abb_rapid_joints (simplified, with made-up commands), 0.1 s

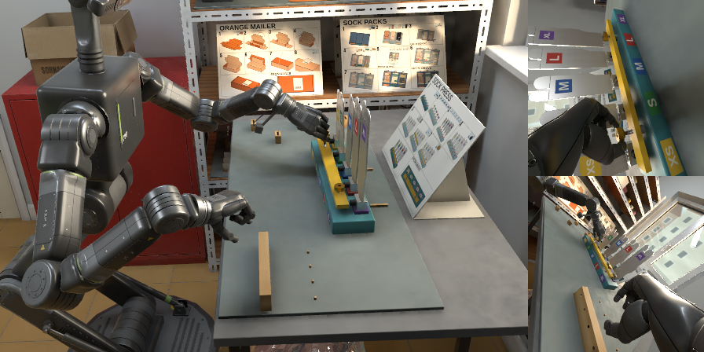R joints 5 47 24 120 91 -74 -42, 415 -313 152, 38 24 -89, 51 76 42, 22, tips 15 21 124, 15 73 126, 6 43 74, -10 40 66, -22 39 59. L joints 40 35 -28 105 25 -65 -35, 607 249 108, 60 44 -67, -60 80 0, 13, tips 15 -26 124, 15 -65 125, 7 -44 66, -10 -42 59, -21 -41 53. Torso joints 254. Base. Camera 565 -1257 807, -9 87 -48, 100 8 -4
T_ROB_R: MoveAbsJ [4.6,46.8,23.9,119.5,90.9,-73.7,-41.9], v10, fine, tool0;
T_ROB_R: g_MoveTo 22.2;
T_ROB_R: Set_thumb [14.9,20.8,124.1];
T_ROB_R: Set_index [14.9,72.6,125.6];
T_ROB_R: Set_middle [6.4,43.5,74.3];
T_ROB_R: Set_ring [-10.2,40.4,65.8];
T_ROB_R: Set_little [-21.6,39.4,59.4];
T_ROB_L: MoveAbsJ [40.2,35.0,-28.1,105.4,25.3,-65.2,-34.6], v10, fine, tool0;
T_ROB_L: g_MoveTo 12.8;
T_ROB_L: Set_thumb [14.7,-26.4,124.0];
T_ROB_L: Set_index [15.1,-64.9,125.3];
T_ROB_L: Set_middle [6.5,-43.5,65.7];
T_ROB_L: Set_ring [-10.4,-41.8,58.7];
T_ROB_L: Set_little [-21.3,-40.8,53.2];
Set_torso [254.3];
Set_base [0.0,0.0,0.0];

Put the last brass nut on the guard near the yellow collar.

T_ROB_R: g_MoveTo 22.4;
T_ROB_R: Set_thumb [15.0,20.7,124.1];
T_ROB_R: Set_index [14.7,72.4,125.6];
T_ROB_R: Set_middle [6.3,43.6,74.5];
T_ROB_R: Set_ring [-10.2,40.8,65.2];
T_ROB_R: Set_little [-21.4,39.5,59.3];
T_ROB_L: MoveAbsJ [40.0,35.1,-28.0,105.5,25.3,-65.2,-34.5], v20, fine, tool0;
T_ROB_L: g_MoveTo 0.0;
T_ROB_L: Set_thumb [14.8,-30.5,123.1];
T_ROB_L: Set_index [15.6,-59.7,124.1];
T_ROB_L: Set_middle [6.5,-43.7,66.0];
T_ROB_L: Set_ring [-10.5,-42.1,58.3];
T_ROB_L: Set_little [-21.2,-40.8,52.8];
Set_base [-0.2,0.1,0.0];
